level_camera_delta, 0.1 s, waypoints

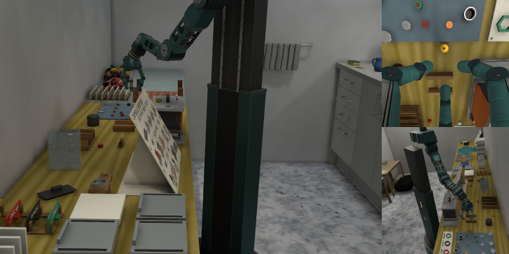R -273 450 2268, 0 100 0, 88 0 -48, 44, tips 0 -30 152, 26 15 152, -26 15 152. Base. Camera 620, 1 27 96, 100 -3 0

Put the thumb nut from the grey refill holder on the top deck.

R500540500500499500499t500501500i500500500m500500500 B501500500
